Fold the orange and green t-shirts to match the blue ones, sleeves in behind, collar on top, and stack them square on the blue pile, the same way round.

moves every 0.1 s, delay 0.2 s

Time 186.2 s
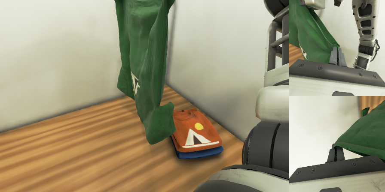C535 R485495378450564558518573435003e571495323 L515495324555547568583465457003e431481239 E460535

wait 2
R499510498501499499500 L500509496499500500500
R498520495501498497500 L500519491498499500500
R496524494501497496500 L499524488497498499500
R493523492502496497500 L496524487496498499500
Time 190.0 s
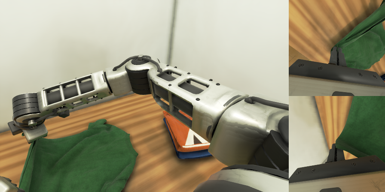C535 R398596326441575529552563443003e499541325 L431596268485597519539488591003e393506216 E460535

R477520489496502502500 L476522487495490503500e489528491
R478519489495502502500 L477521487496490503500e490525489
R479517489495502503500 L478519487496491502500e492523488
R479516489496502503500 L479518488496492502500e493522487
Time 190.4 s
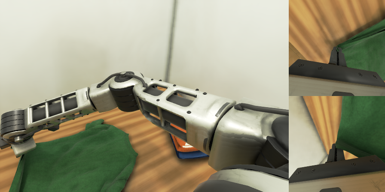C535 R389606320440576525550560438003e490548316 L421605262480598509524496597003e387518212 E460535

R481515490496502502500 L481516489497492503500e494521488
R484513492497502501500 L483514490498493502500e495519487
R490507496498501501500 L489509494498496501500e497513492
hold
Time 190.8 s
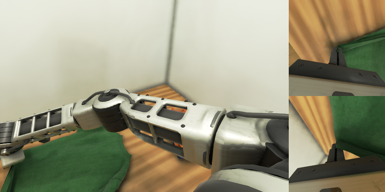C535 R380613316438576522546557432003e483553305 L413612257476597502512501599003e385526206 E460535

hold
hold
hold
E512508
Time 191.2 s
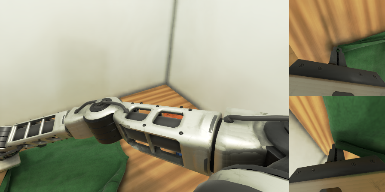C535 R378614315438575521546557431003e482554303 L411614256476597501510502599003e384528205 E460535

E538525
E571546
E598562
E608568
E597561
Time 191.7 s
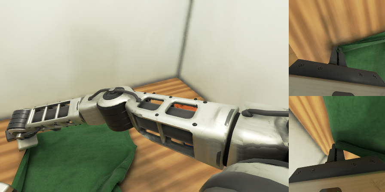C542 R396612337443575532532557424003e496552307 L417612274476597505528502596003e382525228 E470542

E567543
hold
hold
hold
